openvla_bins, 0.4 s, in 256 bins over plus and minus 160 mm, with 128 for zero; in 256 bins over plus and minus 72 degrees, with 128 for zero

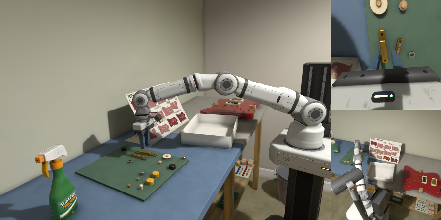R -97 165 1070, 5 96 27, -43 26 -87, 28. Base. Camera 501, -5 -96 -26

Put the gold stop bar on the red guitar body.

128 127 131 128 128 128 65 128 128 128
